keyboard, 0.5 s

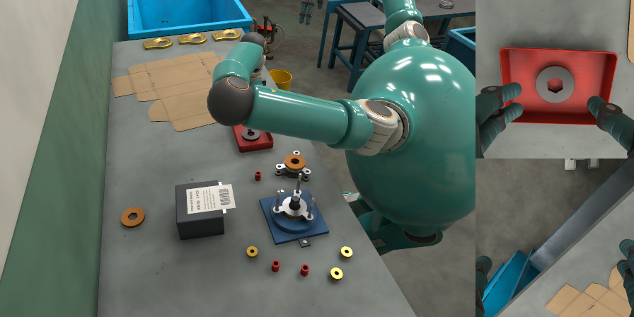R 252 444 1174, 0 100 0, -49 0 -87, 126, tips 0 -75 146, 12 74 147, -12 74 147. L 30 636 835, -1 100 0, -20 -1 98, 67, tips 0 42 145, 12 -42 147, -12 -41 147. Base. Camera 715, -1 70 72, 100 1 0

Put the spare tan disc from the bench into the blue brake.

L> a56 r39 s67 q22
